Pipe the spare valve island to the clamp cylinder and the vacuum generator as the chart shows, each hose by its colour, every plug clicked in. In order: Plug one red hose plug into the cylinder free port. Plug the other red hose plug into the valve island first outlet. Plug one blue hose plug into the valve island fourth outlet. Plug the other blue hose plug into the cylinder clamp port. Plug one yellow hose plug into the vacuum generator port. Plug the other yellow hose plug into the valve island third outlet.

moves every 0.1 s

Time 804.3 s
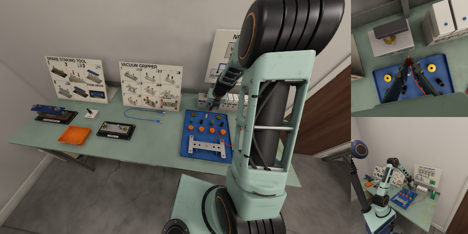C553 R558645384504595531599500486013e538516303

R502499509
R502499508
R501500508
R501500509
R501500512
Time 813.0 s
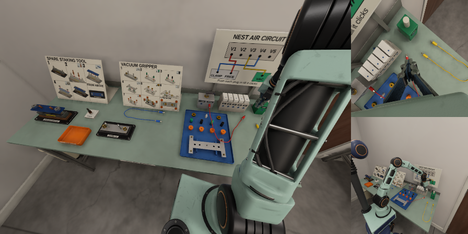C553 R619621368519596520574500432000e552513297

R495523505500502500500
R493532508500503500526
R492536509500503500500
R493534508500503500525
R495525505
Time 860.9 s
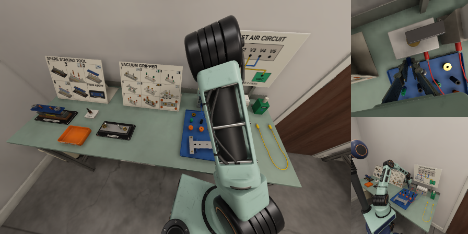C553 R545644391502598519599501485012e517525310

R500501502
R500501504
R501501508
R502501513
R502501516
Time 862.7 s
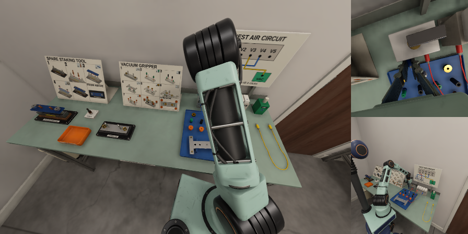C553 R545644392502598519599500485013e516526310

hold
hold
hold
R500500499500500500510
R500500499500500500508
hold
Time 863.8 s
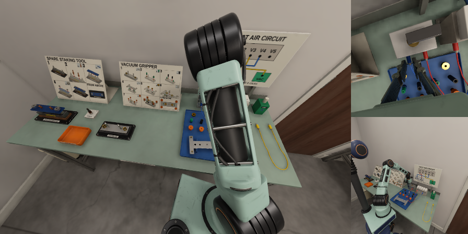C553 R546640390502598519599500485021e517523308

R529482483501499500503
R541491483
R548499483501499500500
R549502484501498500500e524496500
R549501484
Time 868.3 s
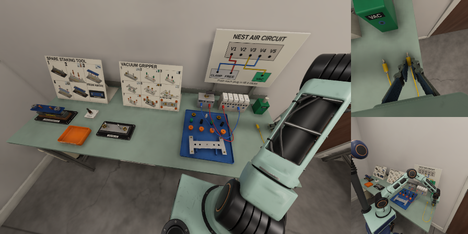C553 R654655351502596527600500495013e586536306

R500493500
R499484501500501500500
R492475508500503500500
R485472516500504500500
R481482527500505500500
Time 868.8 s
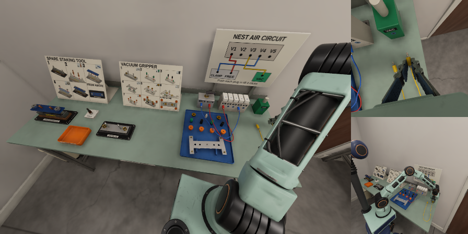C553 R650645356503596528599500490013e580531306

R481495535500506501500e480505518
R489503531499504501500e487511518
R497502522500502500500
R501500509
R500500503
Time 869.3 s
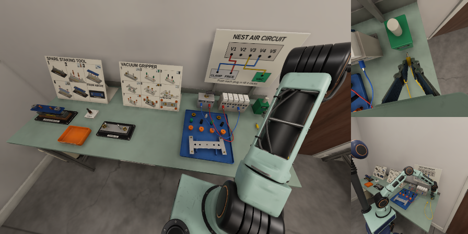C553 R645645368504596527599500485013e575535312

hold
R500500500
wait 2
R500500503500498500500
R501500506499497500500
R501500507
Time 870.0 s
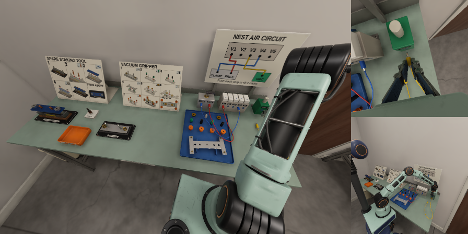C553 R645645369503596527599500487013e575536313

R501499508
R501499508
R501500508
R501501508
R501500509501500500500
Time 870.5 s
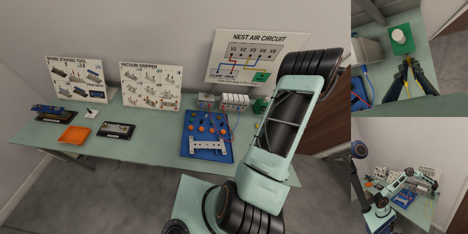C553 R646645373503596526599500487013e576538315

R502501512
R502501514
R502500515
R503500517
hold
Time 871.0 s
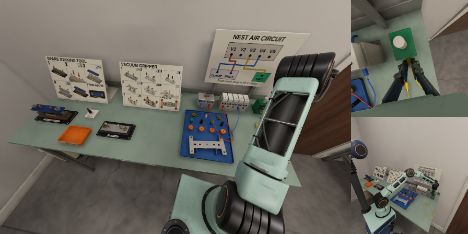C553 R647645377502597524599501487013e577541317

R502501511
R501501505
R500501499
R500501498
R500500498
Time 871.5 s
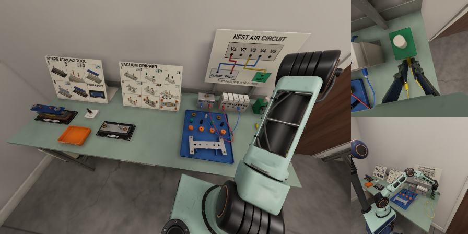C553 R646645376503596527599500487013e576539315

hold
hold
R500500498500500500510
R500500498500500500508
hold
hold
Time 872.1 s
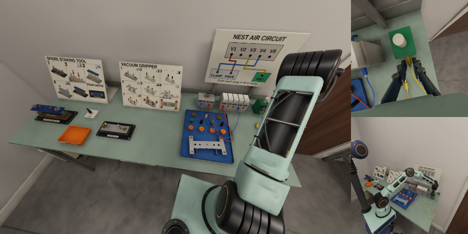C553 R646645375503596527599500487021e577539315

R500496499
R499488496
R494484487500501500503
R485484474500503500500
R476492465500505500507e477469484
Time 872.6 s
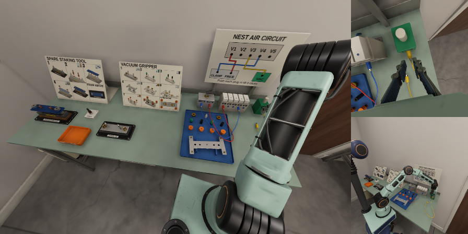C553 R644640371504596527599500486023e573531310

R471504461500506500500
R474510467499506500500
R482508476499504500500
R489505487499502501500
R496503495499501501500
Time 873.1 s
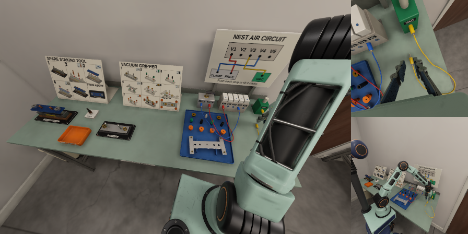C553 R632642354507596527597500476028e565521303

R499501499499500500503
hold
hold
hold
hold
hold
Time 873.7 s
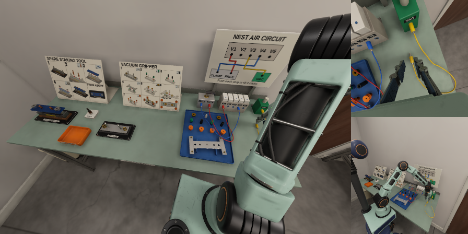C553 R632642354507596527597500476031e565521303

R502504500
R503511499500500500495
R503520499
R503526499500500500496
R502523500
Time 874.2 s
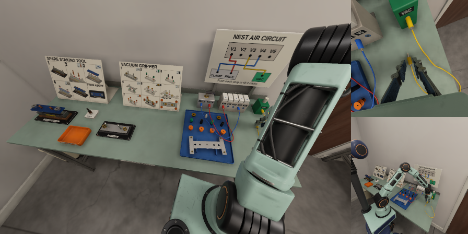C553 R633652353507596526597500476025e569524306

R501516500
R500510500
R500507500
hold
hold
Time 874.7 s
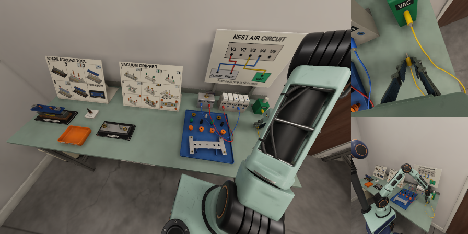C553 R633655353507596527597500476025e571527307

R500501500500501501494
hold
R500501500500500500500
hold
hold
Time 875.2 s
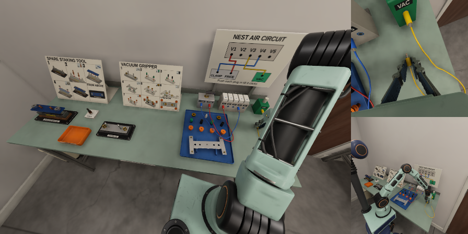C553 R633655353507596526597500476019e571527307

R499501500500500501481
hold
hold
hold
R500499500
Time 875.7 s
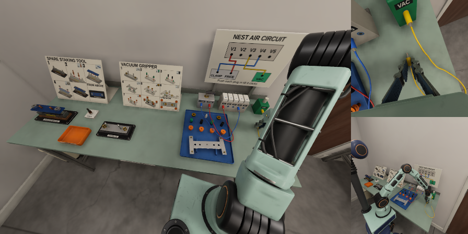C553 R633656353506596526597500476013e571527307

R500493500
R500485500e491493497
R499471501e485487494
R495462502e481483490
R481467507500498500500e477483490
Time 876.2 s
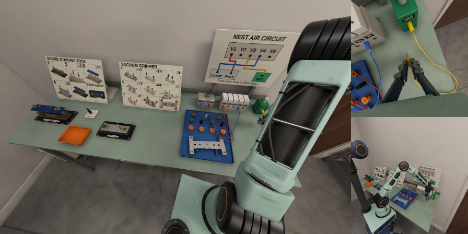C553 R631642354506596527597500476012e566522304

R466479513500497500500
R458491517500497500500
R454498518500497500500
R454502518500496500500
R456504519499496500500
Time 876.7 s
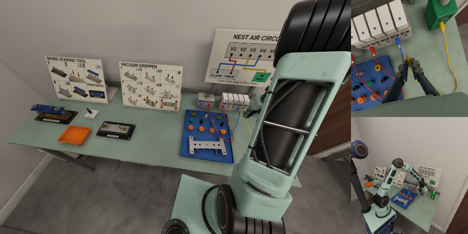C553 R607639363505596527598500482012e552515301

R464509525499497501500e482506511
R476514529500498501500e488513519
R489515525e496513517
R497511516
R501505507
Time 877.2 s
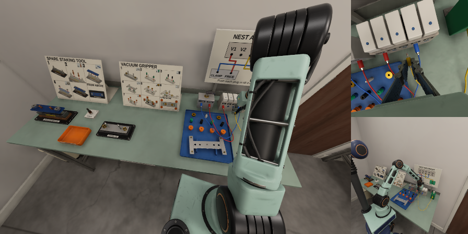C553 R598645375504596527599501485012e547521309

hold
hold
hold
hold
R500499503500499500500
R500499507500498500500
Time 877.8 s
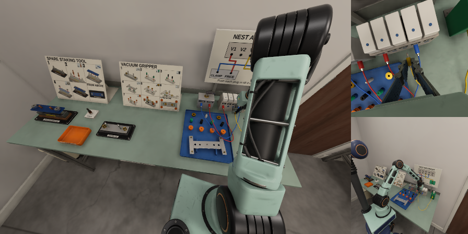C553 R599645376503596527599501485012e547521309

R501499508500498500500
R501500508
R501500508
R501500508
R502500508
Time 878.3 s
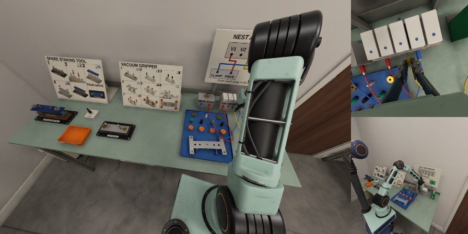C553 R599645380503596527599501487012e548524311

R502499509
R502500512
R503500514
R503499514
R503499516
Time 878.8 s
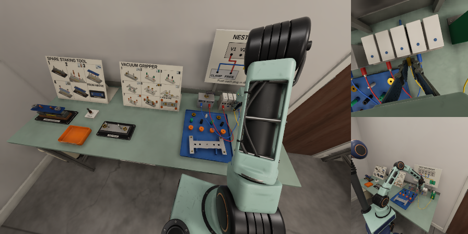C553 R599645383502597525599501487012e548526315

R503500514
R503499511
R502499505
R501500498
R500499497
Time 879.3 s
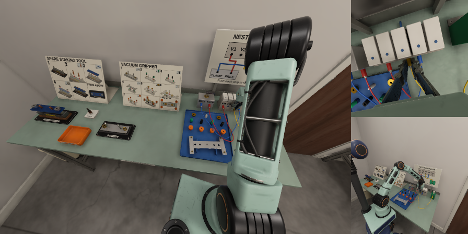C553 R599645383503596526599501487013e548525313

hold
hold
R500500500
hold
hold
hold
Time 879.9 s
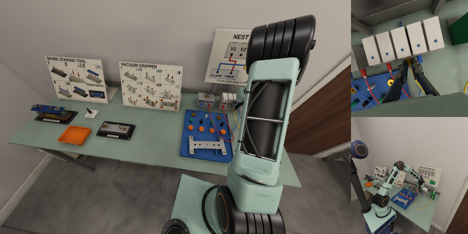C553 R599645383503596528599500487013e548525313

R500500499500500500510
R500500499500500500508
hold
hold
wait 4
R500497499
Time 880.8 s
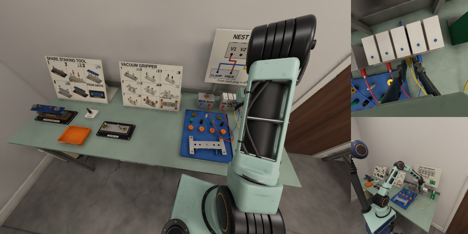C553 R599645383503596527599501487021e548525313

R500491496
R499483490500500500506
R498473482
R496467475500500500523
R495467467
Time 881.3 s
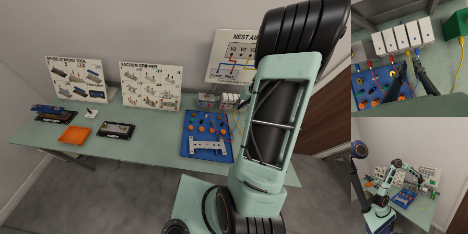C553 R599633375503596528599500487021e546516303

R494470463500500500539
R494471461
R493472462499500501538
R494473463
R495477468498500500516
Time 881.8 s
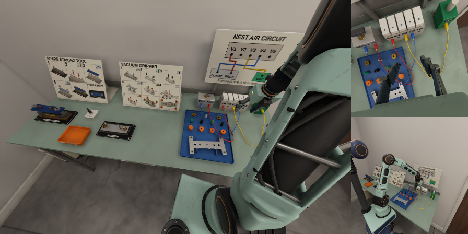C553 R595617355503596529599501487075e543503280

R497483477
R498490487499500500500
R499497495
hold
hold
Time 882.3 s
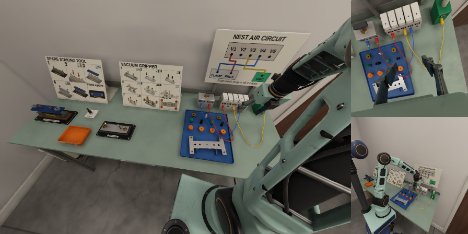C553 R594612348504596528599500487080e543500270

hold
hold
hold
hold
hold
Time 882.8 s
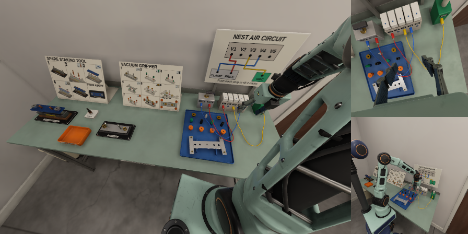C553 R594612348503596528599500487080e543500271

hold
hold
hold
hold
hold
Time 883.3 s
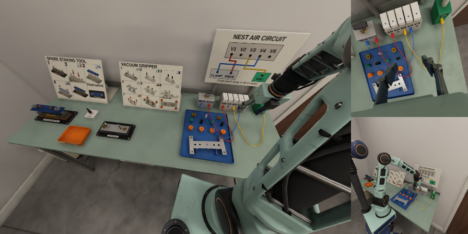C553 R594612348503596528599500487080e543500271

done
